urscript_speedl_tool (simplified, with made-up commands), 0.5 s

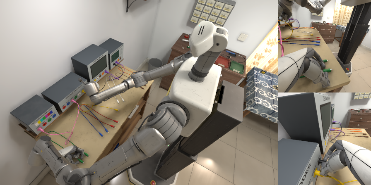R -280 866 723, -57 80 17, 49 17 85, 0, tips 18 43 122, 19 63 123, 7 48 68, -12 47 60. L -237 985 251, 55 78 -31, -48 -2 -88, 6, tips 17 -35 122, 19 -67 123, 7 -47 80, -11 -43 71. Base. Camera 1744, 10 76 64, 99 -13 0

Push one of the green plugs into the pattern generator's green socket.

right: speedl(in_tool([-0.002, 0.000, -0.002, 0.00, -0.01, 0.00]), a=5)
right: rq_move(255)
right: set_thumb([0.002, 0.001, 0.000])
right: set_index([0.000, 0.000, 0.000])
right: set_middle([0.000, 0.000, 0.000])
right: set_ring([0.000, 0.000, 0.000])
left: speedl(in_tool([-0.007, -0.001, 0.005, 0.00, 0.00, 0.00]), a=5)
left: rq_move(241)
left: set_thumb([0.000, 0.000, 0.000])
left: set_index([0.000, 0.000, 0.000])
left: set_middle([0.000, 0.000, 0.000])
left: set_ring([0.000, 0.000, 0.000])
set_base([0.000, 0.000, 0.000])
